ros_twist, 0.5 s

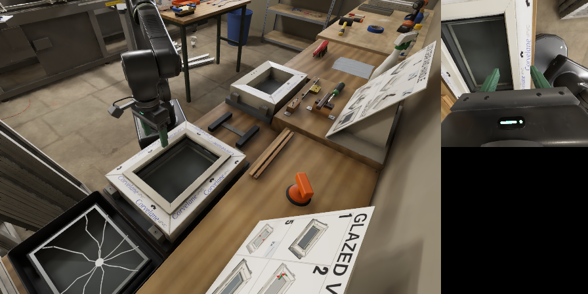R 437 -55 988, 0 0 -100, -87 -49 0, 68. Base. Camera 956 -68 1458, -63 28 -72, 38 93 4

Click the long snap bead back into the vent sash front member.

twist: {linear: {x: 0.000, y: 0.001, z: 0.113}, angular: {x: 0.00, y: -0.01, z: 0.00}}
gripper: {position: 0.110}
cmd_vel: {linear: {x: 0.000, y: 0.000}, angular: {z: 0.000}}
